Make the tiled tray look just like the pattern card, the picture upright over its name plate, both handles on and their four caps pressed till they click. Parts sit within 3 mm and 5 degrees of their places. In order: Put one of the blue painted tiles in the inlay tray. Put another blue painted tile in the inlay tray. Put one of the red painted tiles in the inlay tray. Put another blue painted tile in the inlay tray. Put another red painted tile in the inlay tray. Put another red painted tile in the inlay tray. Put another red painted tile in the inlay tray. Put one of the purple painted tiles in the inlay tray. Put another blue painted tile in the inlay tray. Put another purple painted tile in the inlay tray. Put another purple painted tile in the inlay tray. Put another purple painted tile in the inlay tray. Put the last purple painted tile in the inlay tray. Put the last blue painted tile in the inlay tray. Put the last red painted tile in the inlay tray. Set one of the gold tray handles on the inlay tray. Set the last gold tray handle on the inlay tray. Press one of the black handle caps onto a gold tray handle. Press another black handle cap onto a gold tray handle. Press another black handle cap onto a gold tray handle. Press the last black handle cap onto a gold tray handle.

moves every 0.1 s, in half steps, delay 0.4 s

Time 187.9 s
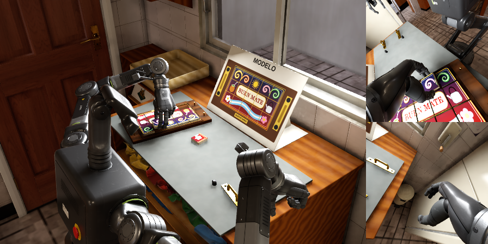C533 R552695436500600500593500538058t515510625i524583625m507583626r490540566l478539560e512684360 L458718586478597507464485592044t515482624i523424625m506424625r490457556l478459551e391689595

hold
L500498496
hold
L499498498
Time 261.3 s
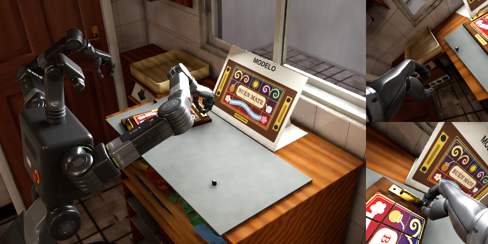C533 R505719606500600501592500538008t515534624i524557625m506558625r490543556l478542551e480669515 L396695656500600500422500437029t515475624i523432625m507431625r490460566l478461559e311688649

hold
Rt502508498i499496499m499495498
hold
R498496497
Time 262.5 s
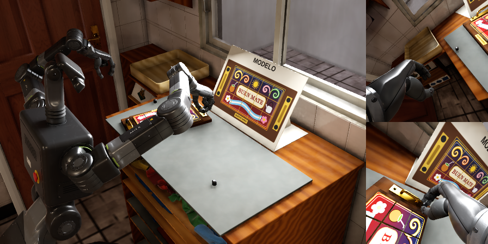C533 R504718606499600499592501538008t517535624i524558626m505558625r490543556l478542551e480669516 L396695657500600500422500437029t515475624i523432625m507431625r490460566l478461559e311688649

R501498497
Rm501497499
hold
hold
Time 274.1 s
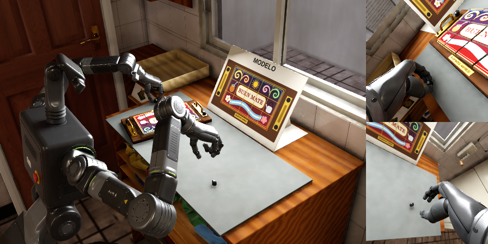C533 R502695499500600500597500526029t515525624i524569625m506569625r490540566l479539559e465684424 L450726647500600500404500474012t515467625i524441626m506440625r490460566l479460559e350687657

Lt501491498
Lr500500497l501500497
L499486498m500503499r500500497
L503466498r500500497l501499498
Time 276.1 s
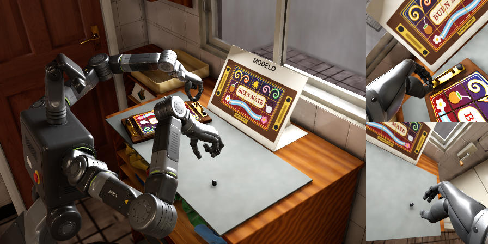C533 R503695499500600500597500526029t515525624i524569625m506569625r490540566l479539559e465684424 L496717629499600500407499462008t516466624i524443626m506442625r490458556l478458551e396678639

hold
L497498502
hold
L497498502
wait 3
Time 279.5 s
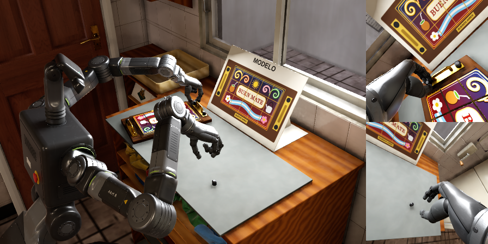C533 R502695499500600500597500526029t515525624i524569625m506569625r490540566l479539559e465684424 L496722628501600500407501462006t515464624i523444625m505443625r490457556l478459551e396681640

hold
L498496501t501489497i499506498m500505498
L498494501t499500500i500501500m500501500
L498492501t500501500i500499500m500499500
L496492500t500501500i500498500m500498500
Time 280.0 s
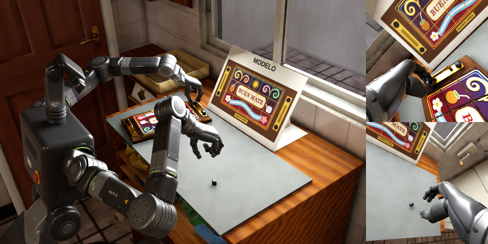C533 R503695499500600500597500526029t515525624i524569625m506569625r490540566l479539559e465684424 L495722628500600500407500462006t515464624i523444626m505443625r490457556l478459551e396681640

L496492500t500501499i499498499m500498499
Lt500502499i499498499m500497499
Lt500508500i500490500m500491500r500502503l500500502
Li500488499m500491500r500503504l501501503
Li500491500m501494501r500502507l501502506
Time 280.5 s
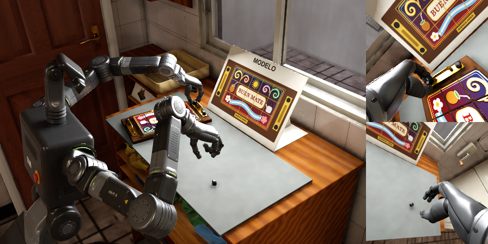C533 R503695499500600500597500526029t515525624i524569625m506569625r490540566l479539559e465684424 L496721628500600500407500462010t515467625i524442626m505441625r490457556l478459551e396680640

Li500498500l501501504
R498500501t500499500i500501500m500501500 L498496501r500500504l500500503
R501512502 L496482500500498500500t501501500i500502500r500500502l500500502e500484496
R504532502 L488462503r500500502
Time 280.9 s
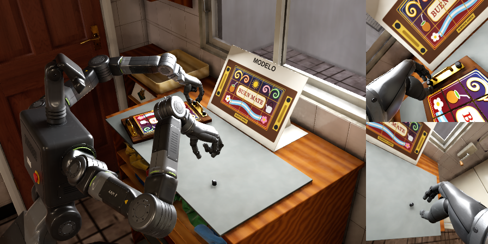C533 R502695499500600500597500526029t515525624i524569625m506569625r490540566l479539559e465684424 L495720628500600500407500462025t514472624i523433625m506433625r490459559l478459553e396680640

R508558505t500499500 L461444509500494500500r500500502l500500502
R512578504 L431442518500490500500
R513584506 L401452529500484500500l501500501
R512580504 L383464535500482500500
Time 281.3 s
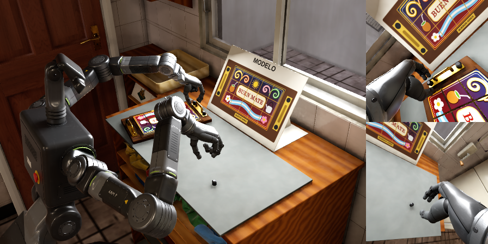C533 R503696499500600500597500526030t515525624i524569625m506570625r490540566l479539559e465684424 L495720629500600500408500462029t515475624i523431625m506431626r490460564l478460557e396679640

R508564505 L374472535500480500500e397486543
R504546502 L370474536500480500500e393488536
R501522502 L372474535499480503500e394494528
L373474536499480503500e398500521
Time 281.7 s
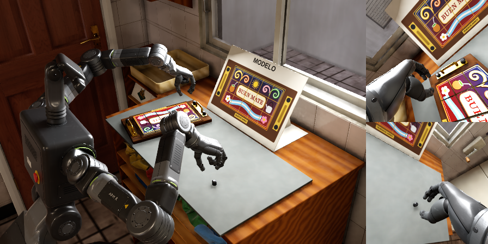C533 R506711500500600500597500526031t515524624i524570625m506570625r490540566l479539559e463689421 L483709632500600500410500456029t515475624i523431625m506431626r490460566l478460559e386674645

L373476536499480503500e395506516
L374474535498480501500e394510510
L373474534498480501500
L372474535498480501500
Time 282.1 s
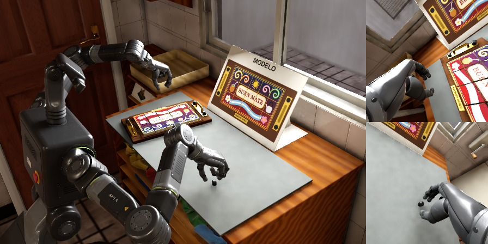C533 R507721500500600500597500526031t515524624i524570625m506570625r490540566l479539559e462692420 L458704639501600501417501444029t515475624i523431625m506431626r490460566l479460559e364672652

L372476535499480503500
L373474536499480503500
L381476531499480503500
L395484527501484502500
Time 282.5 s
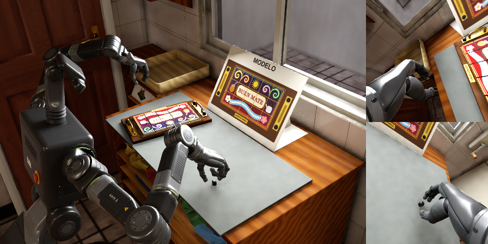C533 R507721501500600500597500526031t515524624i524570625m506570625r490540566l479539559e462692420 L436700645501600500425501434029t515475624i523431625m506431626r490460566l479460559e342674655

L422496521501488502500
L450508514498492501500
L478508506
L492504502
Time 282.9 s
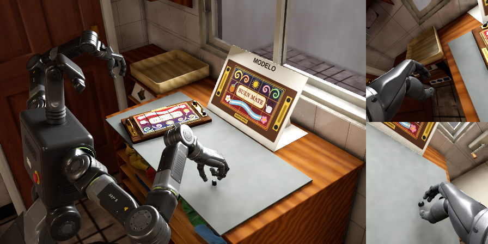C533 R507721501500600500597500526031t515524624i524570625m506570625r490540566l479539559e462692420 L411695652501600500435501424029t515475624i523431625m506431626r490460566l479460559e323680653

L500500500501500502500
hold
hold
hold
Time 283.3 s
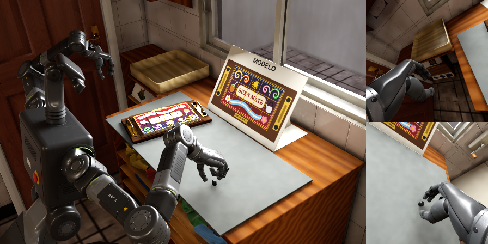C533 R507721501500600500597500526031t515524624i524570625m506570625r490540566l479539559e462692420 L396695656500600500441500419029t515475624i523431625m506431626r490460566l479460559e314686650

hold
R500500500 L502498499
hold
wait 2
R507508503501500502500t500503500i500499500m500499500
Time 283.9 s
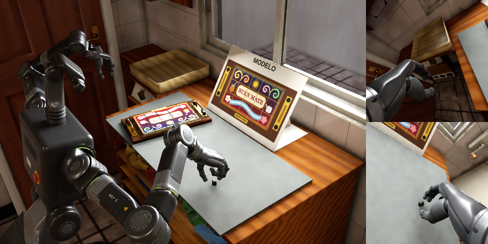C533 R507721501500600500597500526031t515524624i524570625m506570625r490540566l479539559e462692420 L396695656500600500441500419029t515475624i523431625m506431626r490460566l479460559e315686650

R510516506t501507499i500496499m500497499r500500498l500500499
R509524504t500503500i500498500m500499500r499500500l500499500
R504522502t500499500l500500501
R498514501i500501500r500500501l500500501
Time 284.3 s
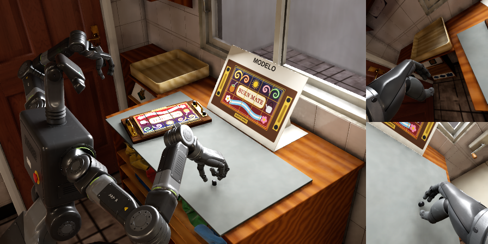C533 R507721501500600500597500526031t515524624i524570625m506570625r490540566l479539559e462692420 L397695656500600500441500419029t515475624i523431625m506431626r490460566l479460559e315685650

Ri500501500
hold
hold
Rt500505500i500495500m500495500
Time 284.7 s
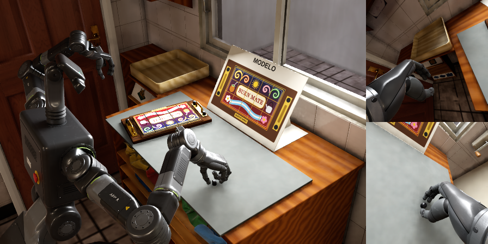C533 R509726502499600500597501526026t515527624i524567625m506569625r490540566l478539560e462692420 L397695656500600500441500419029t515475624i523431625m506431626r490460566l479460559e315685650

hold
R500498500499498498500i500495500m500495500
Rt500504500i500495500m500495500
R500498500500500500500t500504500i500495500m500495500
Rt500504500i500495500m500495500
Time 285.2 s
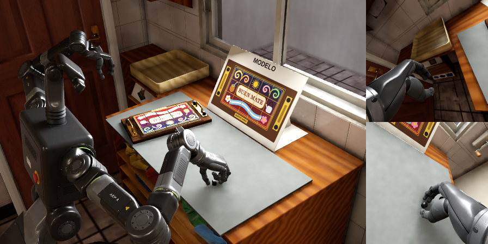C533 R509726502500600500597500526023t515528624i524566625m506566625r490540566l478539560e462693420 L397695656500600500441500419029t515475624i523431625m506431626r490460566l479460559e315685650

Rt500504500i500495500m500495500
Rt500499500i500495500m500495500
Rt500503499i499498499m500499499
Rt501509497i499498498m500498498r500500498l501500498
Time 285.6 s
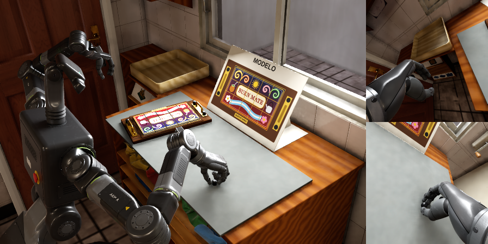C533 R509726502500600500597500526012t515533624i524560625m506560625r490540566l478539560e462693420 L397695656500600500441500419029t515475624i523431625m506431626r490460566l479460559e315685650

Rt501512496r500500497
R497496499t501510497i499497499m500497498l501500497 L499498498
R496480500t500508498i499495499r500500497l501500497
R491462505m500495498r500500497
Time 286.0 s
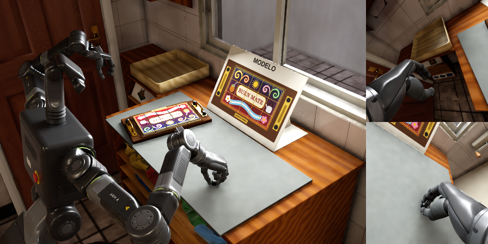C533 R509726502500600500597500526010t515532625i524556626m506557626r490540566l478539560e462693420 L397695656500600500441500419029t515475624i523431625m506431626r490460566l479460559e315685650

R479446519500498500500r500500497l500500498e512472516
R463442536m500496499r500500497l500500498e521458527
R444448554500498500500
R428466571500496500500r500501497l500501498
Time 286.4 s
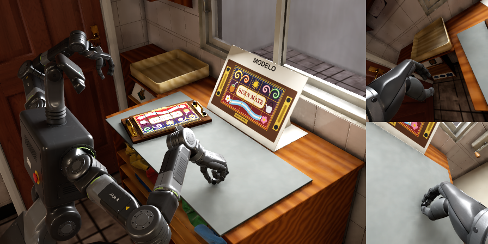C533 R508725502500600500597500526009t516535624i524558625m506558625r490540563l479539557e462692420 L397695656500600500441500419029t515475624i523431625m506431626r490460566l479460559e315685650

R418480581
R411492585500496500500
R410498587500496500500r499501498l500501498e542428589
R408500588501494502500e535424602
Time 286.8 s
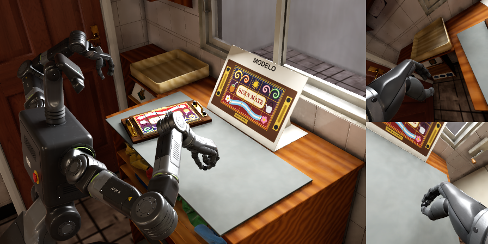C533 R500714510500600500596500527009t515534624i524558625m506558625r490540559l479539554e467685425 L396695656500600500441500419029t515475624i523431625m506431626r490460566l479460559e315685650

R408498588501494502500e529426615
R410498587r500502499l500501499e522430627
R410498587500496500500e511432636
R410496587500496500500e497436639
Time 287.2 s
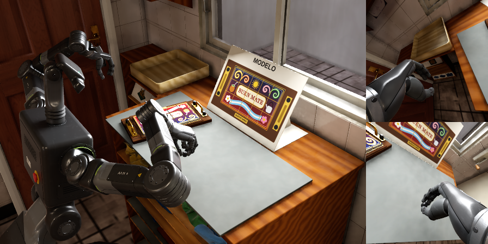C533 R482712528501600500595499530009t515534624i524558625m506558625r490541557l478541552e476673440 L397695656500600500441500419029t515475624i523431625m506431626r490460566l479460559e315685650

R411498585501494502500e486450636
R411498585e474456636
R412500583501496502500e466464630
R413504577501496502500e457472623
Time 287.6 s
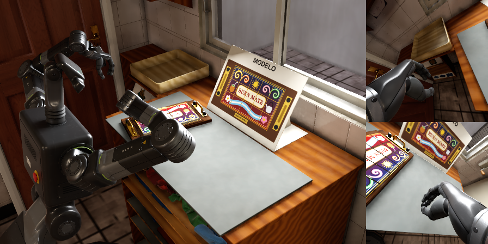C533 R464712546501600500594499533009t515534624i524558625m506558625r490543556l478542550e480657466 L397695656500600500441500419029t515475624i523431625m506431626r490460566l479460559e315685650

R424508568501496502500
R435512559500496500500
R455520541
R474520523503498501500
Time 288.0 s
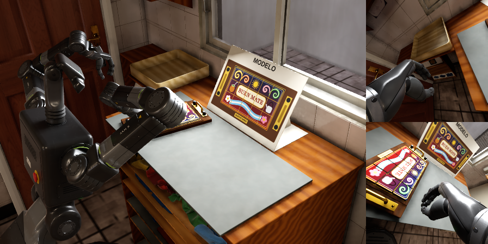C533 R445713564500600499593500536008t515534624i524558625m506558625r490543556l478542550e475648494 L396695656500600500441500419029t515475624i523431625m506431626r490460566l479460559e315685650

R491514508
hold
hold
hold
